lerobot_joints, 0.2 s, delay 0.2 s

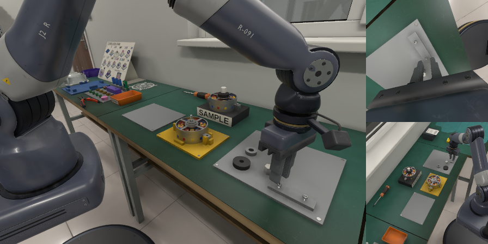R joints 34 52 72 0 57 -123, 500 -299 49, 0 0 -100, -100 1 0, 20. Torso joints 428. Base. Camera 174 -464 343, 44 78 -45, 85 -52 -6
{"j1.pos": 34.2, "j2.pos": 51.6, "j3.pos": 71.8, "j4.pos": 0.1, "j5.pos": 56.5, "j6.pos": -123.4, "grip.pos": 18, "t1.pos": 428.3, "forward.pos": 0.0, "left.pos": 0.0, "turn_left.pos": 0.0}

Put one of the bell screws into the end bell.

{"j1.pos": 34.3, "j2.pos": 52.7, "j3.pos": 72.0, "j4.pos": 0.1, "j5.pos": 55.3, "j6.pos": -123.4, "grip.pos": 18, "t1.pos": 428.3, "forward.pos": 0.0, "left.pos": 0.0, "turn_left.pos": 0.0}
